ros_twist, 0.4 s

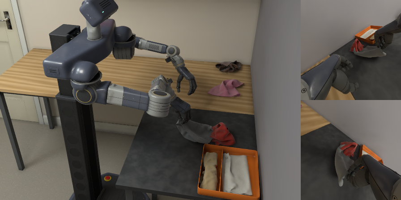R 426 109 105, 2 0 -100, 100 1 2, 0, tips 16 39 123, 20 54 125, 4 54 124, -13 49 122, -28 51 109. L 388 322 142, -5 -33 -94, -97 26 -4, 50, tips 15 -14 125, 21 -79 125, 4 -79 125, -13 -80 122, -28 -82 109. Base. Camera 689 -1295 1129, -25 81 -54, 96 29 -1

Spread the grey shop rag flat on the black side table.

right_twist: {linear: {x: 0.019, y: 0.013, z: 0.100}, angular: {x: 0.01, y: -0.03, z: 0.07}}
right_gripper: {position: 0.000}
right_thumb: {thumb_x: 0.000, thumb_y: 0.000, thumb_z: 0.000}
right_index: {index_x: 0.000, index_y: 0.000, index_z: 0.000}
right_middle: {middle_x: 0.000, middle_y: 0.000, middle_z: 0.000}
right_ring: {ring_x: 0.000, ring_y: 0.000, ring_z: 0.000}
right_little: {little_x: 0.000, little_y: 0.000, little_z: 0.000}
left_twist: {linear: {x: 0.000, y: 0.000, z: 0.000}, angular: {x: 0.00, y: 0.00, z: 0.00}}
left_gripper: {position: 0.050}
left_thumb: {thumb_x: 0.000, thumb_y: 0.000, thumb_z: 0.000}
left_index: {index_x: 0.000, index_y: 0.000, index_z: 0.000}
left_middle: {middle_x: 0.000, middle_y: 0.000, middle_z: 0.000}
left_ring: {ring_x: 0.000, ring_y: 0.000, ring_z: 0.000}
left_little: {little_x: 0.000, little_y: 0.000, little_z: 0.000}
cmd_vel: {linear: {x: 0.000, y: 0.000}, angular: {z: 0.000}}
